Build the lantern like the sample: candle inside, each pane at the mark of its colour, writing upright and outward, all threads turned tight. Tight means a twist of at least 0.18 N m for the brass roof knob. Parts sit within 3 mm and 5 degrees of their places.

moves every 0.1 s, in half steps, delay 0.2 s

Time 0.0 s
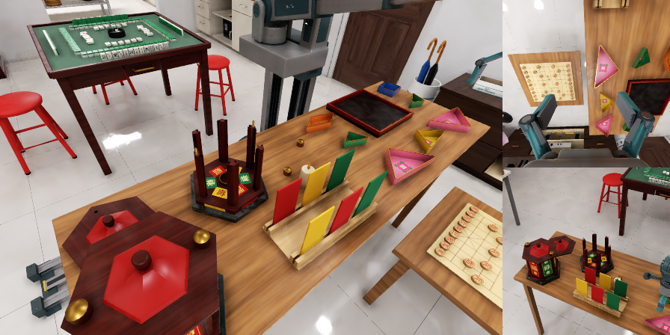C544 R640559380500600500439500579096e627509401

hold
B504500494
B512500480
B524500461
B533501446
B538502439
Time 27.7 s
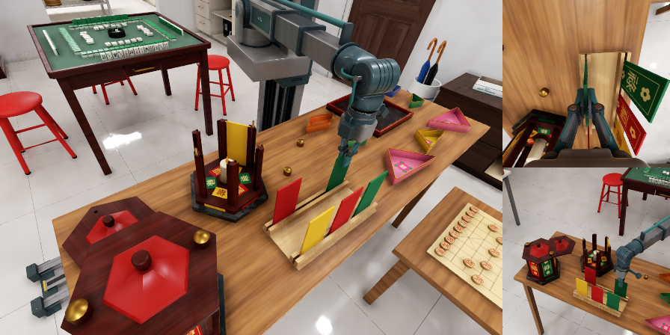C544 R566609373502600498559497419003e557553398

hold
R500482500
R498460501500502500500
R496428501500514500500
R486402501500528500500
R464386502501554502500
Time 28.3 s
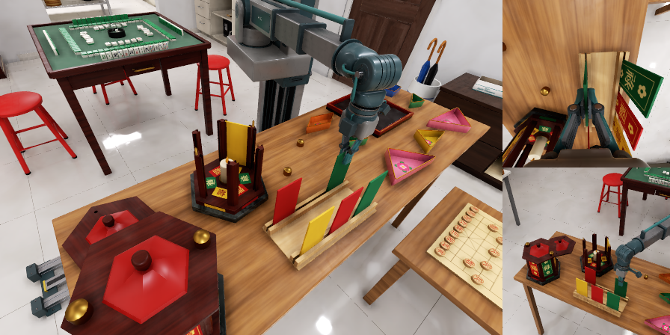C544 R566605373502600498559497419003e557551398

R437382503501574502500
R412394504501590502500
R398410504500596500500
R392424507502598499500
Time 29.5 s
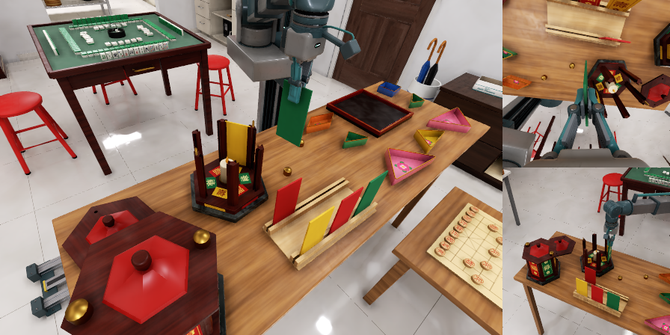C544 R523563375500600499428500431003e523514399

R421496505501570502500
R454526502500546500500
R478538501500524500500
R493530500
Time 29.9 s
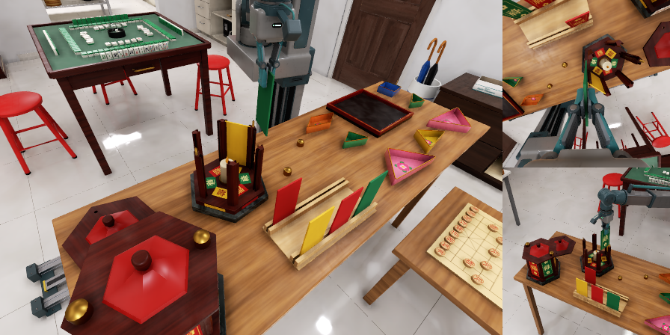C544 R507557376500600500404500470003e508508400

hold
hold
hold
hold
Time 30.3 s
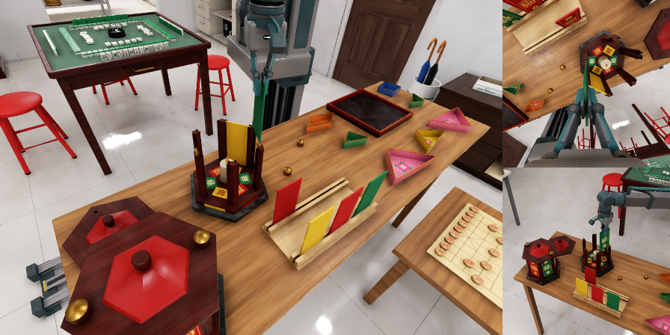C544 R506561376500600500403500477003e505512400

R500500500
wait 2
R500502500
R501506502
R503512500
R503514500
R503514500
R500514500
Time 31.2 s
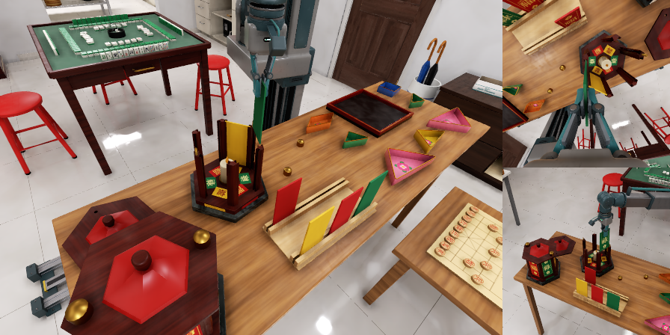C544 R506563376500600500403500477003e506513400

R500510500
hold
R500502500
hold
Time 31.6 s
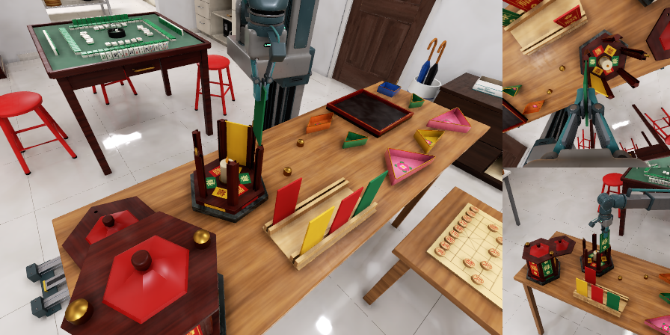C544 R506565376500600500403500477003e506515400

hold
R500516500
R500534500
R500562500
R500584500
R500602500
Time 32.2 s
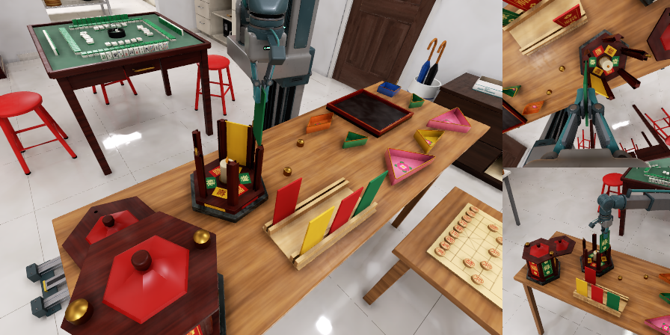C544 R506567376500600500403500477003e506517400

R500610500
R498610501
R500602503
R500584503
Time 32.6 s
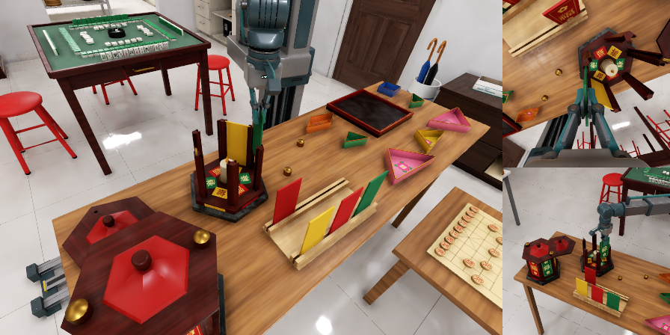C544 R506582376500600500403500477003e506530401

R500562500
R500542500
R500528500
R500516500
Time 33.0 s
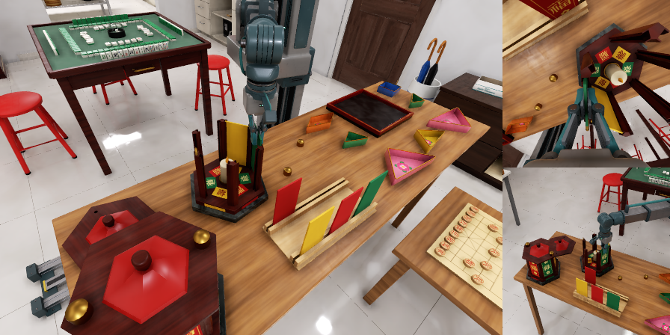C544 R506597376500600500403500477003e506543401

hold
hold
hold
R500500500500500500512
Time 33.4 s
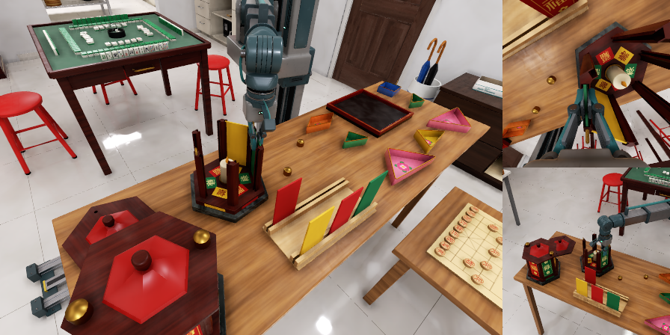C544 R506601376500600500403500477003e506547401

hold
hold
hold
hold
hold
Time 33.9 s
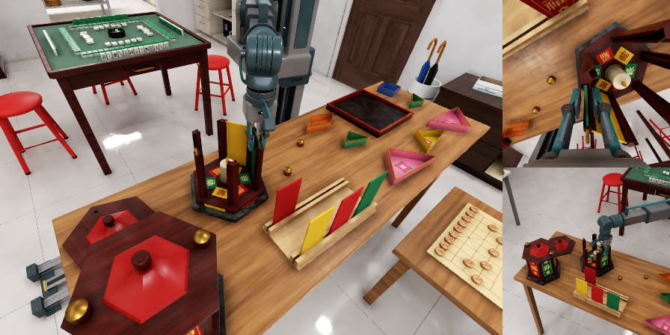C544 R506601376500600500403500477018e506547401

hold
hold
R500482500
R502462499500502500512
R504430492500514500500
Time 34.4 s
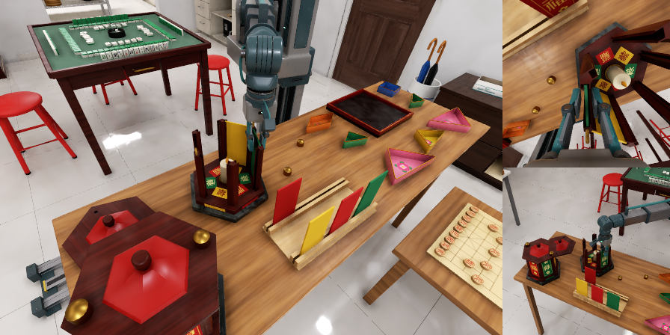C544 R506601376500600500403500477018e506547401

R511412482500530500500
R528426451500556500500
R546452422500578500500
R560480400500592500500
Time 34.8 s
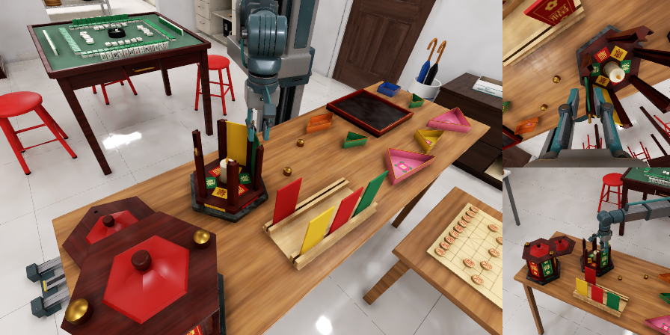C544 R507590375500600500401500486030e506539400

R563494392500598500500
R563500392500600500500
R562506393500600500500
R554524409500590500500
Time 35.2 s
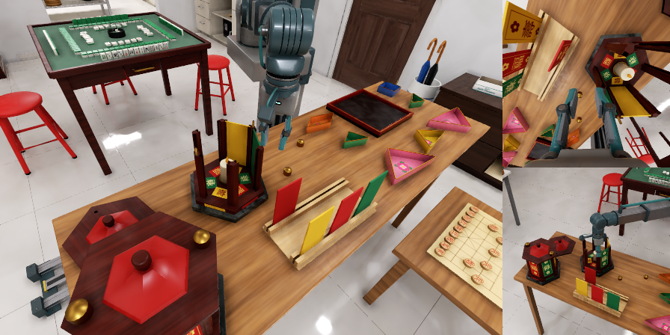C544 R516586359500600500407500536030e514533386

R541544431499574498500
R524556462499548498500
R512552483499526498500
R504536495
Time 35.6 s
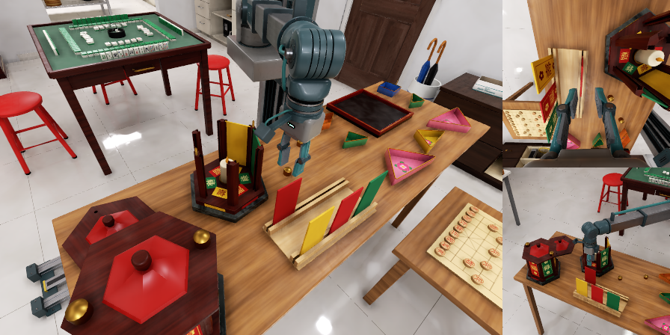C544 R524590345500600500435500576030e522536370

hold
hold
hold
hold
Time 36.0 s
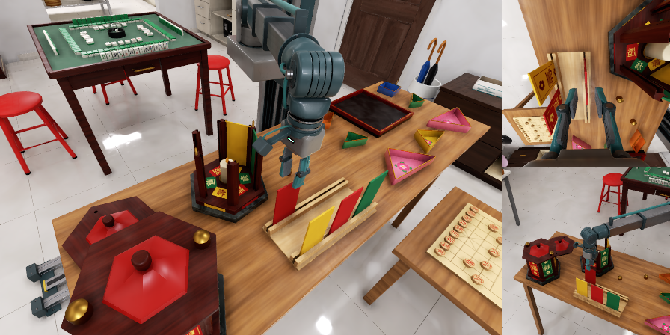C544 R525596343500600500441500581030e523542368

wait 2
R501512502497500500500
R503528500496500498500
R503548500495500496500
R502558499
R500556500
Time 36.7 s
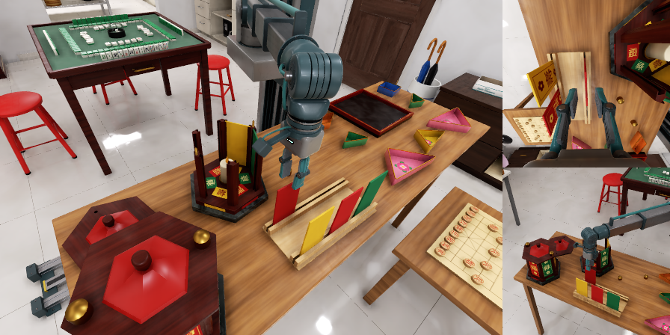C544 R525598343501600499441501581030e523543369

R500546500
R500528500
R500516500
hold
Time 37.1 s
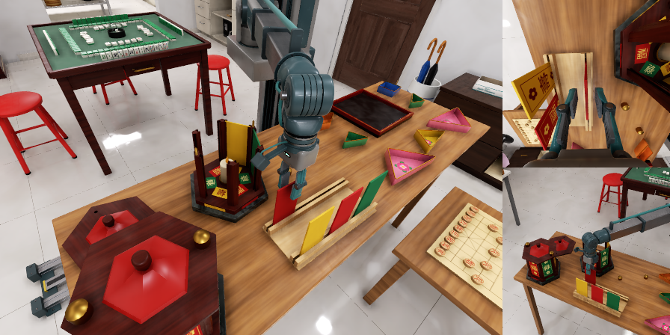C544 R525606343502600497441503581030e522551370

R500502500500500500470
hold
hold
hold
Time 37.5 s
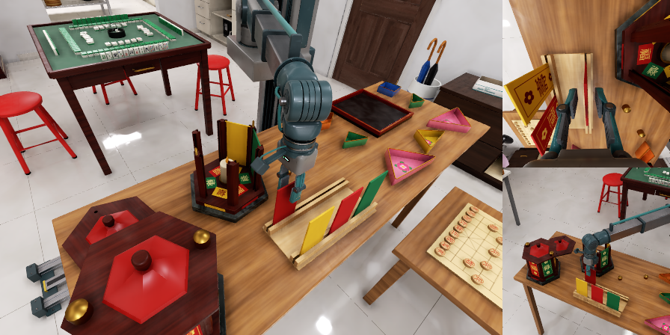C544 R525608343502600497441503581029e522553370

hold
hold
hold
hold
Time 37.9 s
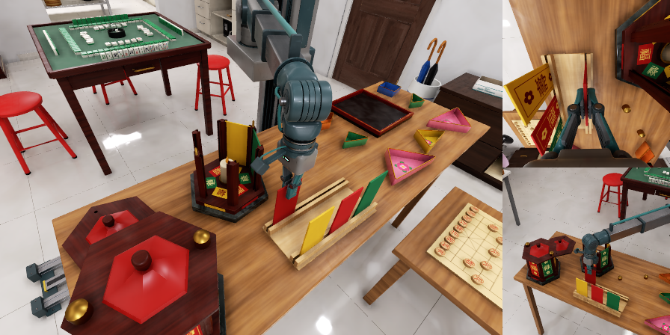C544 R525608343502600497441503581003e522553370

R500480500
R500456500
R500418500
R498388501501498502500
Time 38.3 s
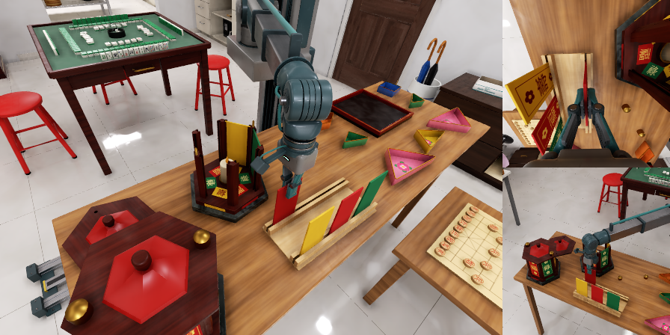C544 R525607343502600497441503581003e522553370

R498360501
R494344505501496502500
R479342518500494500500
R457350535503494500500
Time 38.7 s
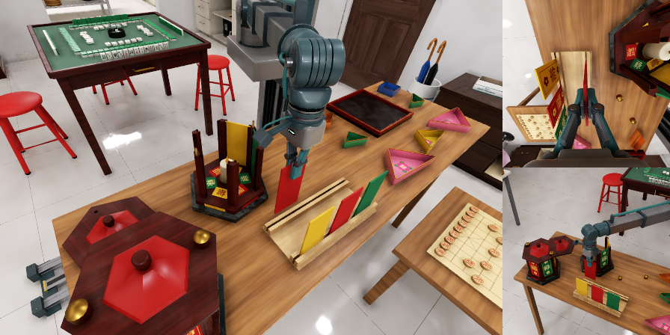C544 R525589343501600498440503580003e522538369

R427378560503494500500
R402406579503494500500
R384436593501492502500
R376454601
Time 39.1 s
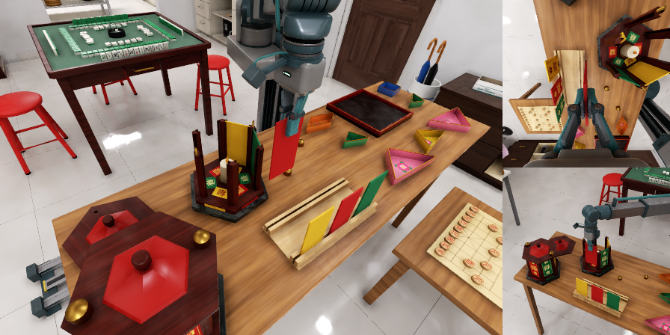C544 R518565350501600499437502578003e517516373

R373466604501494502500
R371470605501494502500
R371470605501494502500
R374474603
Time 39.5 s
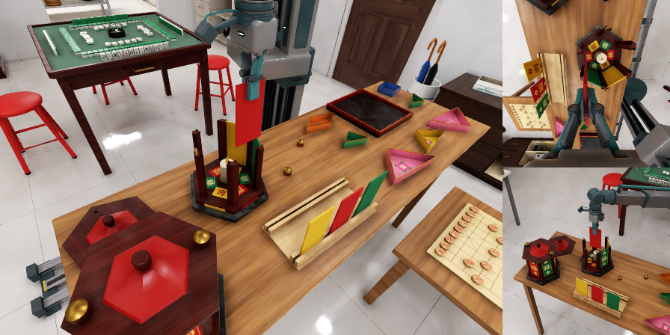C544 R498557366501600499435502576003e500508389

R392496587501496502500
R416524568
R450544540
R474548519501498502500
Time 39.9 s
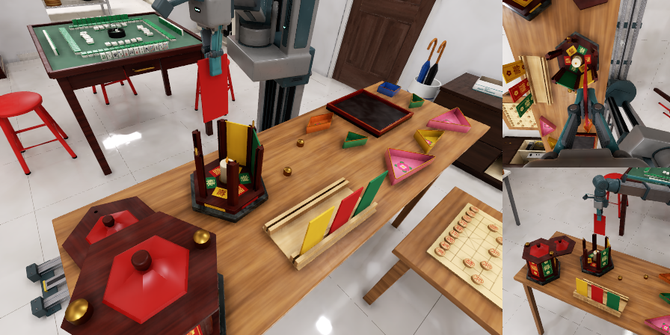C544 R478554383501600499433501574003e482505405

R492534506
R498518501
hold
hold
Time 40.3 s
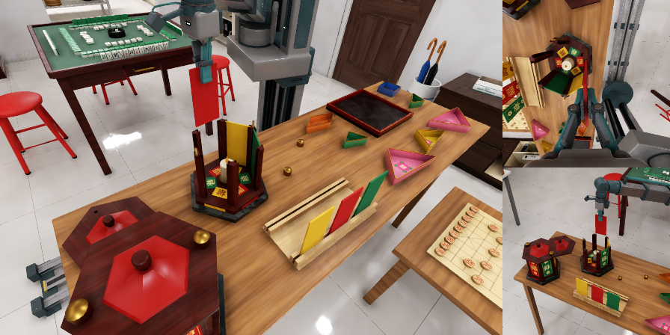C544 R473561386500600500432500573003e477512410

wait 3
R500502500
R502508499
R502512499
R502514499
R503514500
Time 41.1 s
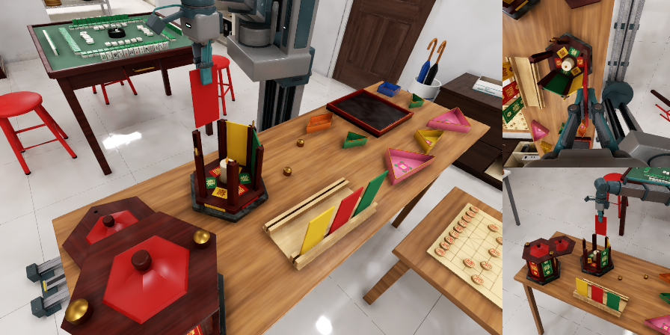C544 R473562386500600500432500573003e477513410

R501514502
R500510500
hold
hold
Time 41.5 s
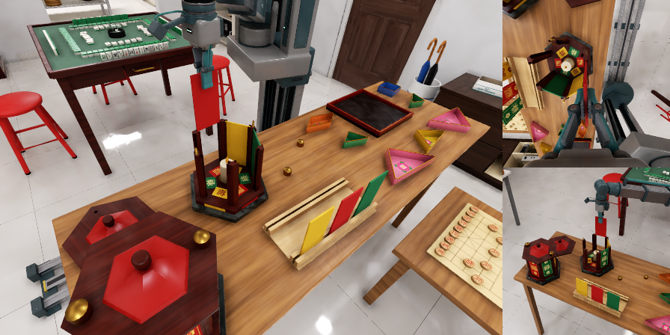C544 R474564386500600500432500573003e478515410

R500500500
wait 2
R500514500
R500534500
R500562500
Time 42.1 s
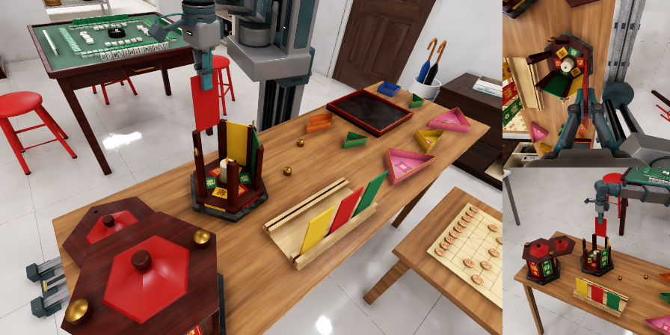C544 R474565386500600500432500573003e478515410

R500586500
R500602500
R500610500
R500610500
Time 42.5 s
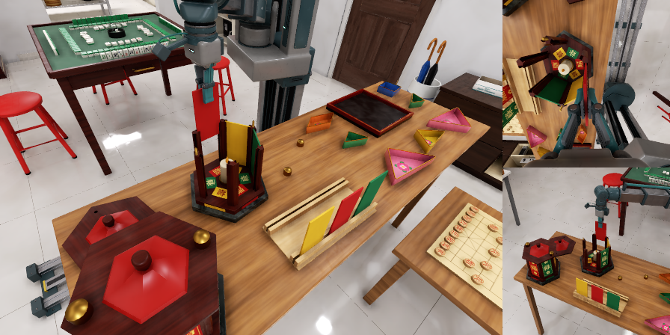C544 R474575386500600500432500573003e478523410

R501604502
R500584500
R500562500
R500542500
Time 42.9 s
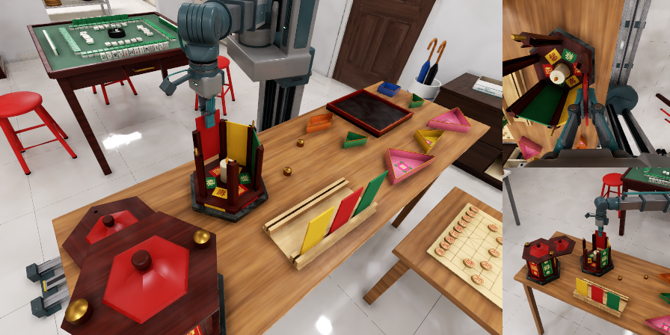C544 R474593386500600500432500573003e478538410

R500528500
R501516502
hold
hold
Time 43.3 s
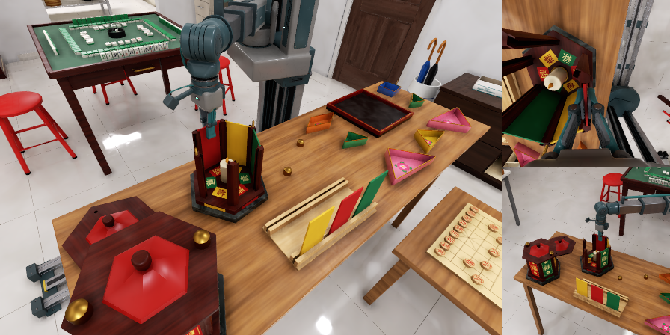C544 R474601386500600500432500573003e478546411

hold
R500502500500500500512
hold
hold
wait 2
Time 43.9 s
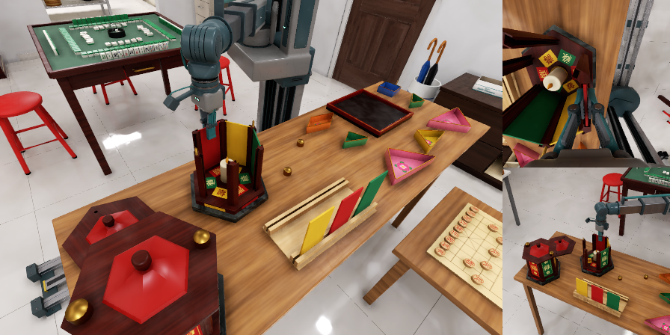C544 R474601386500600500432500573003e478547411

hold
hold
hold
R500480500
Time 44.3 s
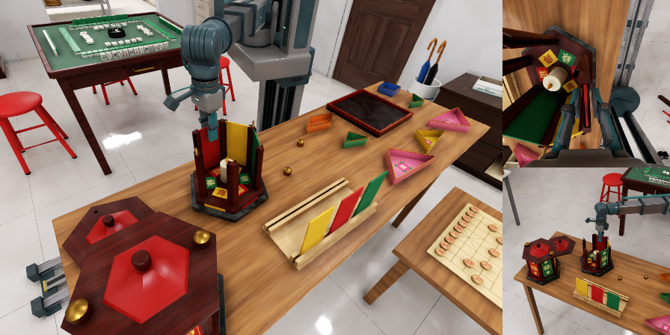C544 R474601386500600500432500573018e478547411

R502458499500500500512
R510426490
R523410477500502500500
R555426446500504500500
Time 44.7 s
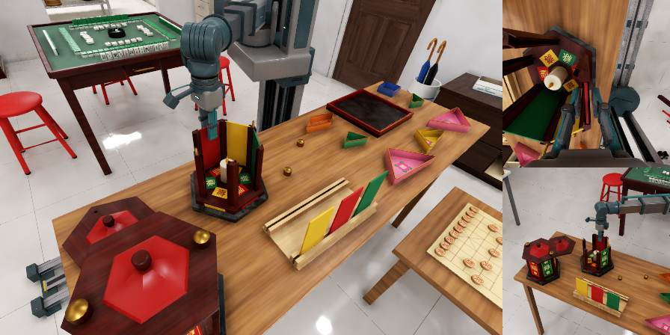C544 R474599386500600500432500573018e478545411

R587456419
R610482397502504499500
R619496389502506499500
R620498387500506500500
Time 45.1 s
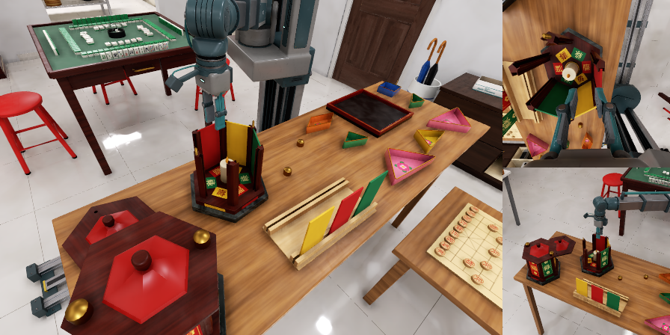C544 R481586379500600499433500574030e484534404

R623500387500506500500
R621500385500506500500
R623500387500508500500
R621500385
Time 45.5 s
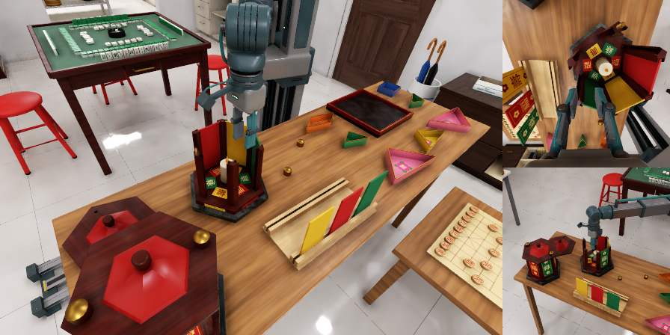C544 R500586361500600500435500576030e501533385

R623502387499506498500
R620502387499506498500
R618506391499506498500
R600522407
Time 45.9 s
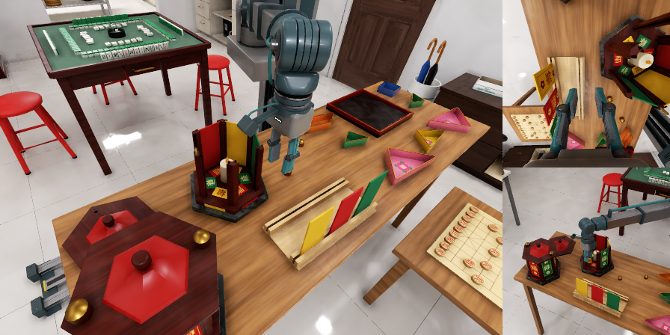C544 R520586342500600501438499578030e519533366

R575544430500504500500
R544554459
R520552480
R505536494
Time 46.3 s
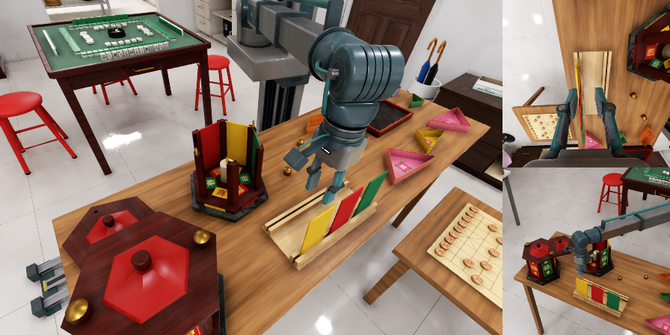C544 R537589325500600501440499580030e534535350

hold
R501506502
hold
hold
